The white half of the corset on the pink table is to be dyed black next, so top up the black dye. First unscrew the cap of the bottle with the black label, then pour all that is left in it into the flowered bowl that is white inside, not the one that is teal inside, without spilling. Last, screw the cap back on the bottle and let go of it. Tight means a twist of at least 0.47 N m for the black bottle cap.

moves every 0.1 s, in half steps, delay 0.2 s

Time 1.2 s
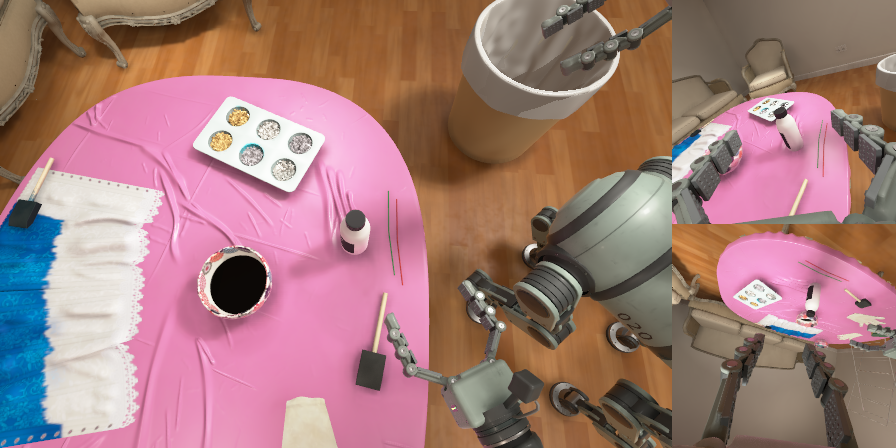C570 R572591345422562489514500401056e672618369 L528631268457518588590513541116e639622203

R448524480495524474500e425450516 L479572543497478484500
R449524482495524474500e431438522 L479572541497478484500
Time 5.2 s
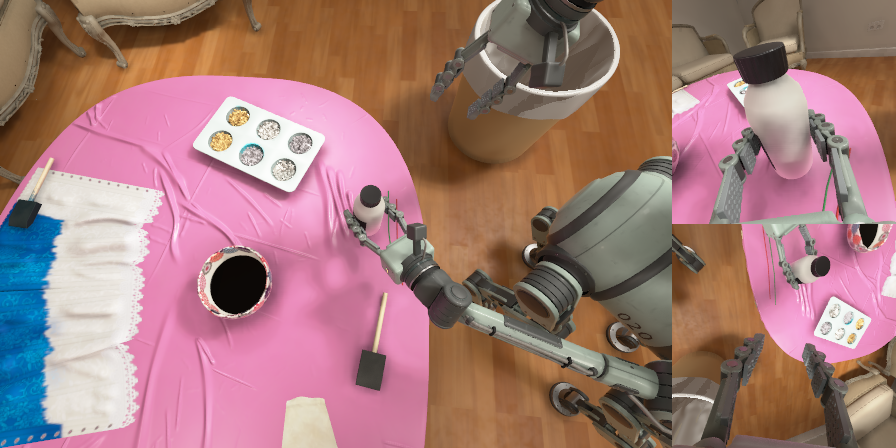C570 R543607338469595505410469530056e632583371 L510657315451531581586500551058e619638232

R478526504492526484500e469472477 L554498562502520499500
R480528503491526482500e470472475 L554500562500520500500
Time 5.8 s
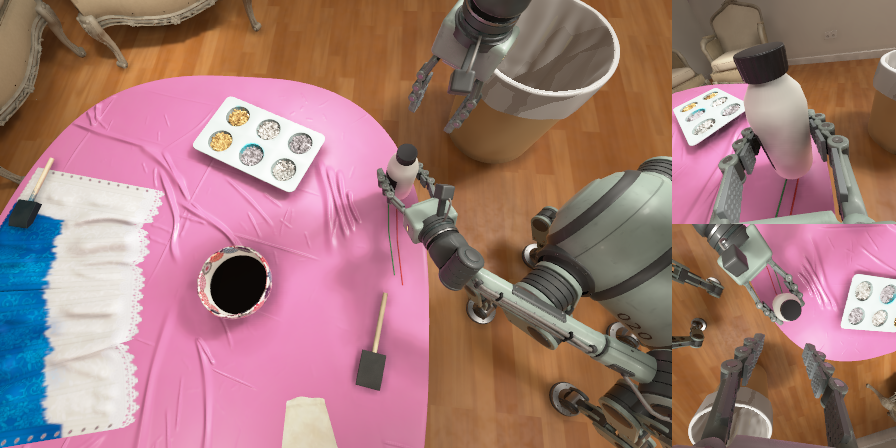C570 R536615339490600501419491558056e622575363 L528656335470531590595500531058e619638235

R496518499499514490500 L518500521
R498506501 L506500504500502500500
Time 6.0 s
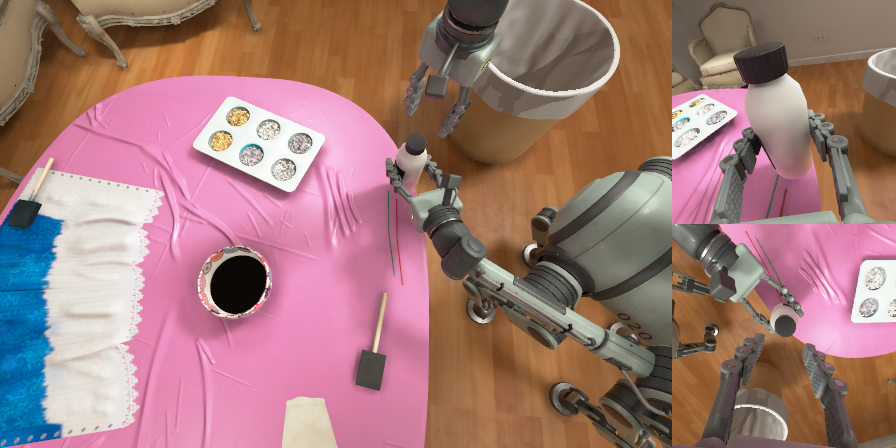C570 R535619340498600500425498566056e619573358 L532656340475531592597500526056e619638237

hold
R500500500501500502500
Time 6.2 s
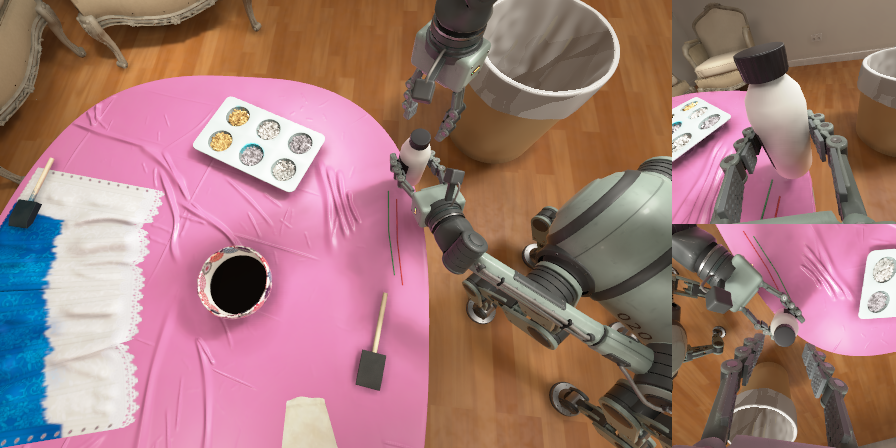C570 R534620340501600500428501569056e617572355 L534656342476531592597500525055e619638238

hold
L500500500
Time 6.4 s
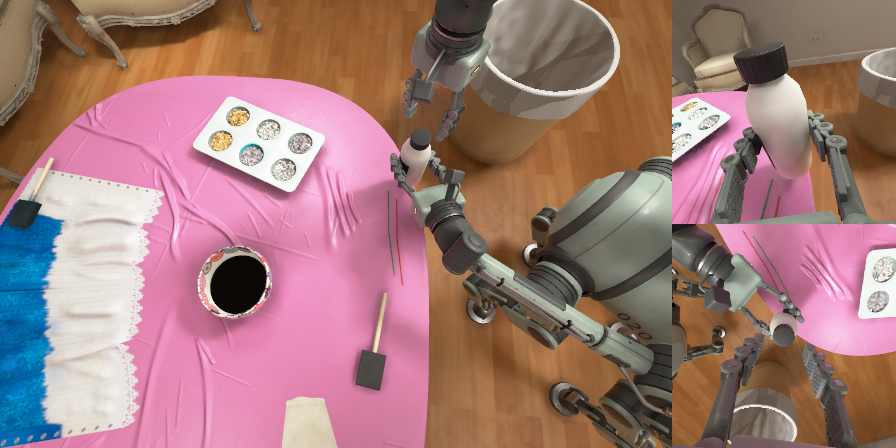C570 R534620340500600500428500569056e617572355 L534656342477531592597500524055e618638237

R500502500
R500518500
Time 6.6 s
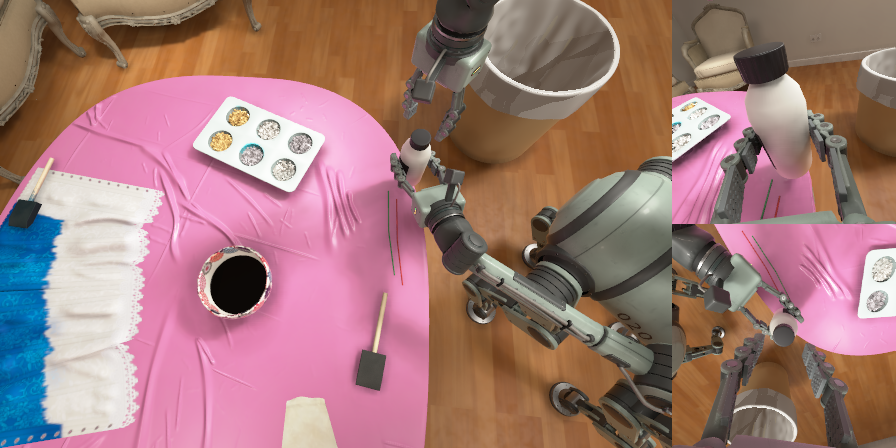C570 R534620340500600500428500569056e617572355 L534656342477531592597500525055e618638237

R500536500500500500492
R500546500
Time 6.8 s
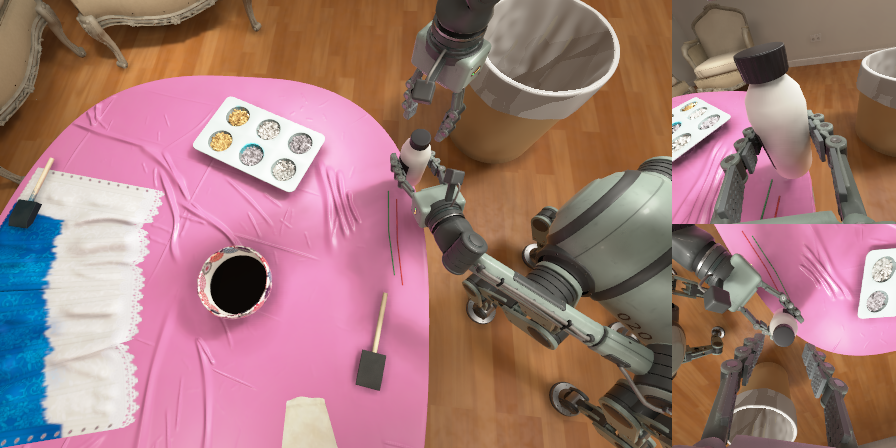C570 R534621340500600500428500569056e617572355 L534656342477531592597500525055e618638237

R500544500
R502536499
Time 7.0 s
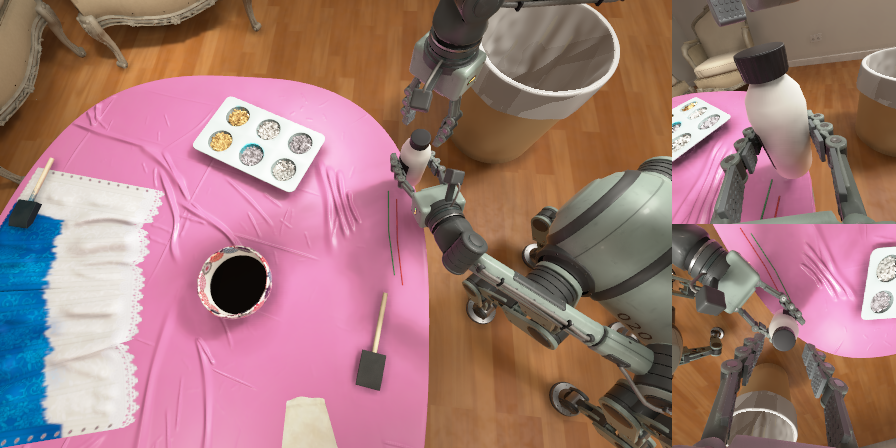C570 R534626340500600500428500569056e617574355 L534656342477531592597500525055e618638237

R500524500
R500512500
